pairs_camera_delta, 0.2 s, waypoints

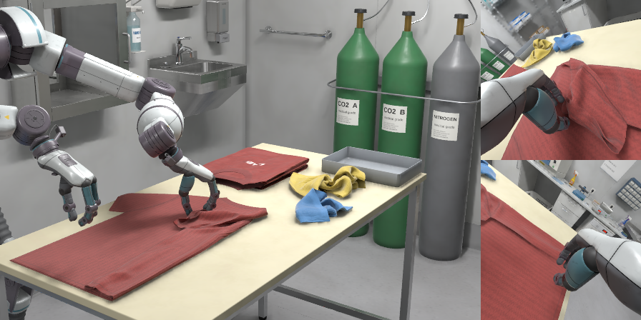R -399 138 1701, 1 96 29, 87 13 -47, 23, tips 21 37 153, 30 80 154, 6 80 154. L -124 144 2055, 0 96 29, -90 12 -41, 40, tips 21 -27 153, 30 -88 155, 6 -88 154. Base. Camera 764, 0 -96 -29

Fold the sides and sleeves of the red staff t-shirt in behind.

R: position x=+1 y=+0 z=+0 rotation rx=-0.2 ry=+0.2 rz=-0.6 grip=+1 thumb thumb_x=+0 thumb_y=+0 thumb_z=+0 index index_x=+0 index_y=+0 index_z=+0 middle middle_x=+0 middle_y=+0 middle_z=+0 | L: position x=+0 y=+2 z=+1 rotation rx=+0.4 ry=+0.0 rz=-0.1 grip=+1 thumb thumb_x=+0 thumb_y=+0 thumb_z=+0 index index_x=+0 index_y=+0 index_z=+0 middle middle_x=+0 middle_y=+0 middle_z=+0 | base forward=+0 left=+0 turn_left=+0.0
